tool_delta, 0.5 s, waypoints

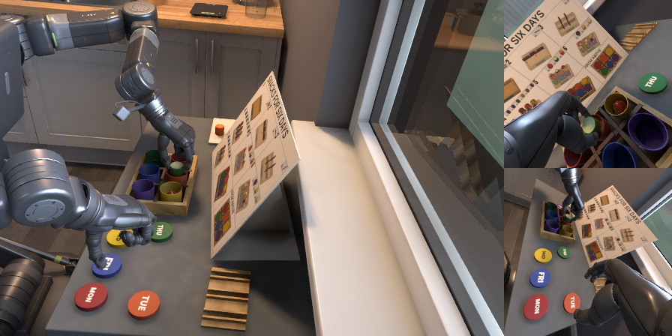R -176 500 467, 0 100 0, 60 0 80, 62, tips 15 8 124, 24 85 126, 6 85 126, -10 40 66, -21 39 59. L -139 572 817, 0 100 0, -96 0 27, 17, tips 15 -24 125, 15 -67 126, 7 -44 67, -10 -42 59, -22 -41 54. Base. Camera 641, 5 56 82, 100 -8 0

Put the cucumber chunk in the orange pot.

R500500500500500500501t500499500i500500500m500500500r500500500l500500499 L500500500500500499506t500504500i500496500m500500500r500500500l501500501 B500499500
